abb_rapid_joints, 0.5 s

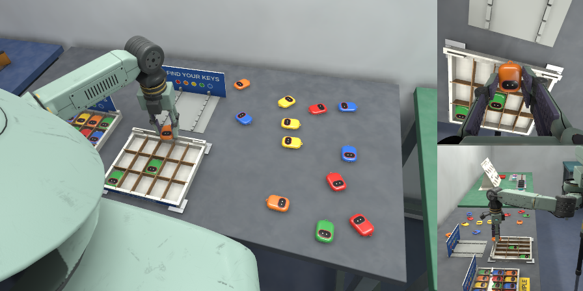R joints -77 103 87 106 77 90 -42, 672 192 77, 1 1 -100, 23 -97 0, 39. Torso joints 617. Base. Camera 117 -201 736, 60 26 -75, 30 -95 -9
MoveAbsJ [-77.1,102.6,86.6,105.6,77.5,89.6,-42.0], vmax, fine, tool0;
g_MoveTo 39.1;
Set_torso [617.3];
Set_base [0.0,0.0,0.0];

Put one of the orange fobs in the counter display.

MoveAbsJ [-79.2,99.8,88.5,115.0,80.5,87.1,-36.3], vmax, fine, tool0;
g_MoveTo 33.4;
Set_base [-0.1,0.1,0.0];
